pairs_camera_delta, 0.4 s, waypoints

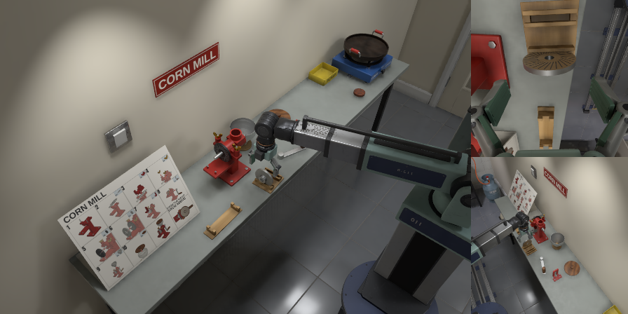R 108 45 1548, 0 68 74, 80 45 -41, 95. Base. Camera 1275, 0 -68 -74

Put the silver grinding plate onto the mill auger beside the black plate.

position x=+0 y=+43 z=+47 | base forward=+0 left=+0 turn_left=+0.0
